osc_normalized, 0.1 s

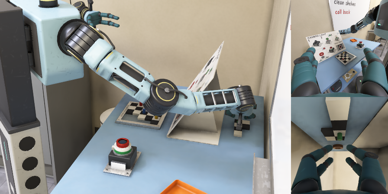R 649 -366 866, 57 51 -64, -67 74 0, 32, tips 18 -24 131, 19 24 131, -19 24 130, -19 -25 131. L 393 261 1094, 8 -99 -11, -99 -6 -11, 112, tips 19 66 131, 19 -66 131, -19 -66 131, -19 66 131. Base. Camera -381 -1243 1568, 50 75 -44, 84 -55 1

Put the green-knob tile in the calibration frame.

[0.002, 0.001, -0.033, 0.000, 0.000, 0.000, 0.53, 0.000, 0.008, 0.000, 0.000, -0.008, 0.000, 0.000, -0.007, 0.000, 0.000, 0.008, 0.000, 0.000, 0.000, 0.000, 0.000, 0.000, 0.000, -1.00, 0.000, 0.000, 0.000, 0.000, 0.000, 0.000, 0.000, 0.000, 0.000, 0.000, 0.000, 0.000, 0.000, 0.000, 0.000]
